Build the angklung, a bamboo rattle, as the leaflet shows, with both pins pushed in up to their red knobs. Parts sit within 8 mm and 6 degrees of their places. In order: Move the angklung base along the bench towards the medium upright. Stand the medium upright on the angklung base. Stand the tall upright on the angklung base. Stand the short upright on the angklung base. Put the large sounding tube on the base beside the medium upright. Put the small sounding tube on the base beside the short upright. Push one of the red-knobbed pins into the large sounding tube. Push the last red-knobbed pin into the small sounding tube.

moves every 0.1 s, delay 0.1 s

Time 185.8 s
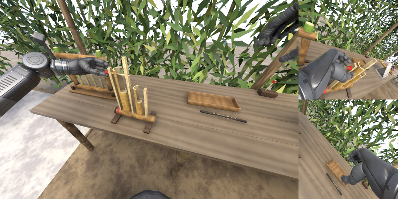C542 R575518317497597526489474596058t515510624i521583625m504583625r488583621l472586609e625527238 L448548348591531472470500404031t515476624i521430625m503430626r487430621l473429609e370559269

hold
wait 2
R504501500500500498500t500507500i500495500m500495500r499494500l500495500 L497499500
R510504503500501496500t500513500i500489500m500489500r499489500l500489500 L493499502
R520510507501502492500t500513500i500488500m500488500r500488500l500489500 L485498504
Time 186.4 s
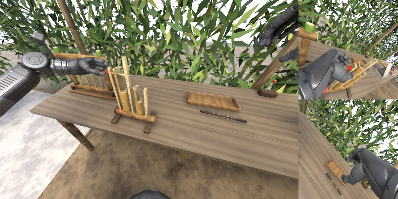C542 R576519318498597526489474596052t515514624i521580626m504581625r487580621l473582609e625527238 L447548349591531472470500404032t515476624i521430625m503430626r487429621l472427609e370559269

R530514511501502489500t500502500i500499500m500499500r500495500l500495500 L478498505501500501500
R538518513501502485500t500508498i500496499m500499499r500497500l500496500 L476495504502499503500
R543521515501503483500t500502500i500497500m500496500r500498500 L478492501503499506500
R545523516501504482500t500503500i500496500m500497500 L483487495505498511500
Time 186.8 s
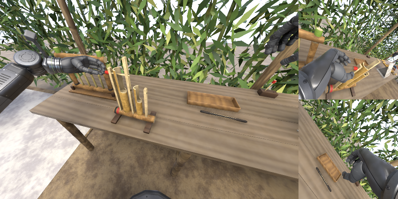C542 R590525323516595526488475596034t515525623i521572625m504574625r487571621l473573609e627530237 L439548351590533473471500404032t515476624i521430625m503430626r487429621l472427609e370559269

R546523516501504482500t501509499i500493499m500496500 L489484490507498514500
R546522516501503482500t500499500i500499500m500500501e504511494 L494482486508497516500
R546523515501503483500t500505499i500496499m500497499e504510492 L496482485508497517500e494482489
R546522514501502483500t499495501i500503501m500499500 L496481484508497517500
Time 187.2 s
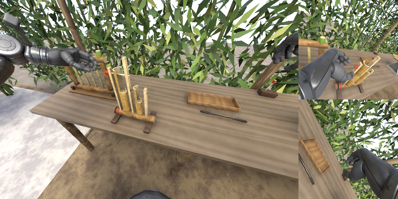C542 R609535330540588526486478597026t516528623i521567625m504570626r487570621l473572609e628535235 L434542347582553480474504403032t515476624i521430625m503430626r487429621l472427609e368554266

R546522514501502483500 L497481485509497517500
R547522514500502484500 L497481485509497518500
R546522513500502485500 L497481485508497518500
R547522513500502484500 L497481484508497517500
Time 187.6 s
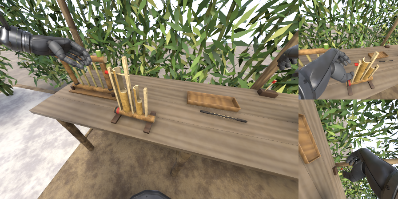C542 R629543336559577525485481597030t515525624i521569626m504569625r487570621l473572609e630540233 L432536342567574491477510403032t515476624i521430625m503430626r487429621l472427609e367547263

R547522512500502484500 L497482484508497517500
R543519511500502486500 L496482484509497517500
R537516510500502488500 L497482484508497517500
R526512507500501491500 L497482485508497517500
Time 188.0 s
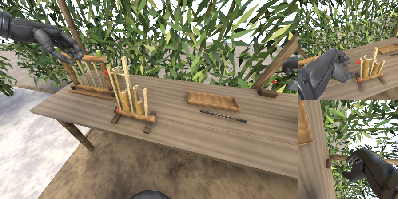C542 R648552341574563522484485598030t515525624i521569626m504569625r487570621l473572609e630544233 L430529336548588504478516404032t515476624i521430625m503430626r487429621l472427609e366542262

R515507504500501494500 L497483485508497517500
R506502501501500497500 L497483484508497517500
Re499498499 L497484484508497517500
L497485485508497516500
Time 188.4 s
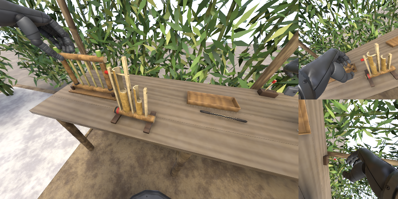C542 R654555343579557521484486598030t515525624i521569626m504569625r487570621l473572609e630545233 L428523331525596516478521405032t515476624i521430625m503430626r487429621l472427609e368537262

L497487487507497514500
R499499499 L498491491504498510500
L499494495502499506500
hold
